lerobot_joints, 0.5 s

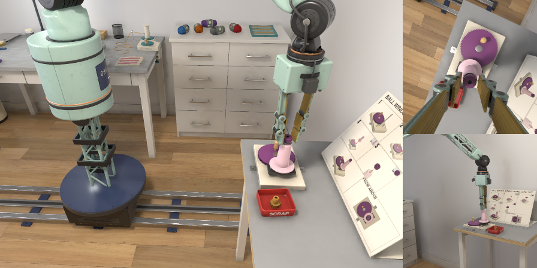R joints 30 60 71 0 49 -135, 871 -482 957, 0 0 -100, 96 26 0, 38. Torso joints 255. Camera 646 -1202 1457, -4 82 -58, 100 5 0
{"j1.pos": 29.9, "j2.pos": 60.0, "j3.pos": 70.9, "j4.pos": 0.1, "j5.pos": 49.3, "j6.pos": -135.2, "grip.pos": 22, "t1.pos": 254.7}

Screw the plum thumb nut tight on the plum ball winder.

{"j1.pos": 29.8, "j2.pos": 60.0, "j3.pos": 70.9, "j4.pos": -0.1, "j5.pos": 49.3, "j6.pos": -164.8, "grip.pos": 22, "t1.pos": 254.8}
